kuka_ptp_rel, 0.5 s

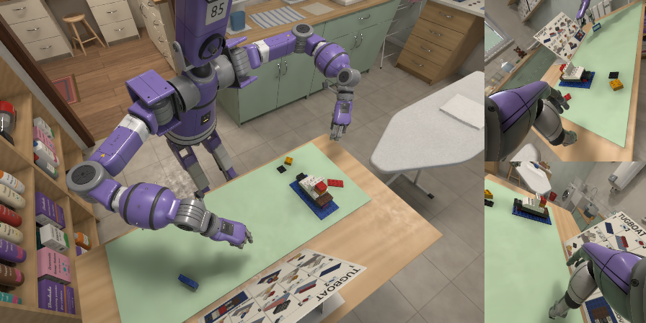R joints 104 73 -87 106 90 -48 -8, 504 -269 972, 0 0 -100, 77 64 0, 60, tips 15 -4 124, 15 98 126, 6 43 74, -10 40 66. L joints 136 77 -120 97 120 -53 -46, 480 336 1001, 0 0 -100, -59 81 0, 46, tips 16 -16 124, 24 -77 126, 6 -77 125, -10 -41 66. Torso joints 451. Base. Camera 733 -429 1729, -45 42 -79, 71 71 -3

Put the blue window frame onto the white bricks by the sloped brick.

R: PTP_REL {A1 -5.00, A2 11.03, A3 2.10, A4 -5.83, A5 6.44, A6 3.42, A7 -8.03}
R: GRIP(60.7)
